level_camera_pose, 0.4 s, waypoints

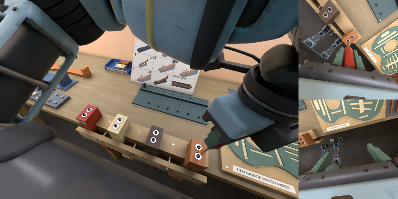R 404 145 -38, 0 100 0, 94 0 -34, 110. L 141 219 86, -1 100 0, 96 0 28, 26. Base. Head 20 48. Camera 448, 0 74 67, 100 0 0
R601536241500600500594500466110 L535555272499600500596500528026 B500500500 E500500

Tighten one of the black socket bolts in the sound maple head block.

L535554272499600501539500592000
